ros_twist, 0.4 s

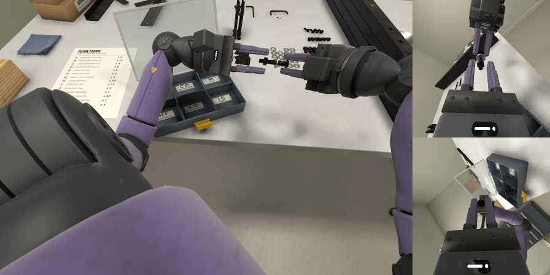R 427 193 165, 6 90 -43, -44 -36 -82, 14. L 395 236 163, 63 -77 -1, -49 -39 -78, 22. Camera 110 56 404, 34 41 -85, 76 -65 0

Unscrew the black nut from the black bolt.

right_twist: {linear: {x: 0.000, y: 0.000, z: 0.000}, angular: {x: 0.00, y: 0.00, z: 0.00}}
right_gripper: {position: 0.000}
left_twist: {linear: {x: -0.001, y: 0.000, z: 0.000}, angular: {x: 0.00, y: -0.01, z: 0.00}}
left_gripper: {position: 0.009}
